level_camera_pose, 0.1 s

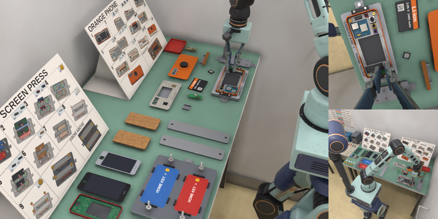R 280 893 1328, 0 100 0, -94 0 34, 13. Base. Camera 933, 1 64 76, 100 -2 0
R570723582500600500406500534013 B500500500

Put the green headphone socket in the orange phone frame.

R570723582500600500406500534023
